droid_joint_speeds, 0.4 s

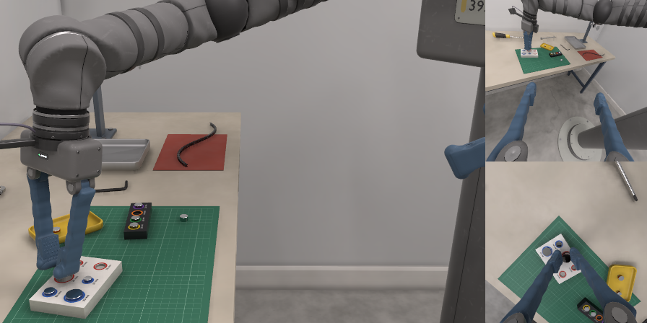R joints 71 23 -70 49 -141 93 -17, 732 -241 45, 17 4 -99, 22 -97 0, 17. L joints 15 41 -7 133 -116 94 -53, 397 109 223, 14 -85 -51, -97 -21 9, 124. Camera 947 347 409, -62 -69 -37, -75 67 0

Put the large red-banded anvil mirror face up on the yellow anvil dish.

[0.01, 0.14, 0.00, 0.17, 0.01, 0.06, 0.03, 0.88, 0.00, 0.00, 0.00, 0.00, 0.00, 0.00, 0.00, 0.00]
